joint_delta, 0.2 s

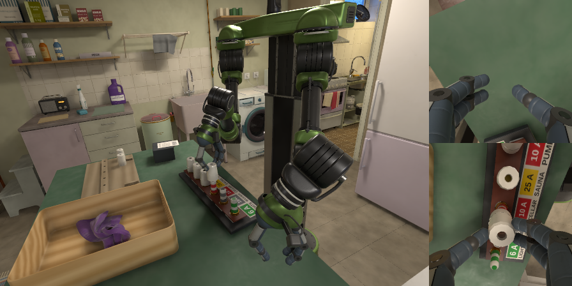R joints -43 27 110 -24 -102 -154, 495 104 156, 0 1 -100, -100 -8 0, 28, tips 0 -23 145, 12 23 146, -12 22 146. L joints 32 34 90 39 -104 125, 599 471 113, 0 0 -100, 77 -63 0, 30, tips 0 24 145, 12 -23 147, -12 -23 147. Torso joints 593. Base. Camera 902 685 529, -55 -74 -38, -78 62 -7

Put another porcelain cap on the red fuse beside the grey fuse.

R499496496502502497485t500510497i500491498m500491497 Lt500500501i500500500m500500500 B500500500
